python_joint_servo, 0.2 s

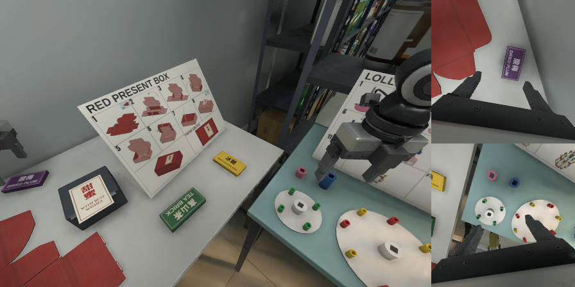R joints 85 68 -76 125 94 -99 58, 349 -261 172, 0 0 -100, 0 -100 0, 92. L joints 108 80 -119 77 86 -84 104, 386 586 100, -7 16 -98, 96 29 -2, 91. Torso joints 368. Base. Head 3 43. Camera 122 4 466, 73 4 -69, 5 -100 0
right.servo_j([1.478, 1.181, -1.319, 2.189, 1.639, -1.728, 1.008])
right.gripper.move(0.092)
left.servo_j([1.885, 1.394, -2.075, 1.348, 1.497, -1.457, 1.818])
left.gripper.move(0.091)
torso.move(0.368)
base.move(0.000, 0.000, 0.000)
head.move(0.049, 0.758)

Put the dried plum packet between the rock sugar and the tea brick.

right.servo_j([1.478, 1.183, -1.319, 2.190, 1.640, -1.728, 1.008])
left.servo_j([1.796, 1.308, -2.086, 1.167, 1.534, -1.356, 1.780])
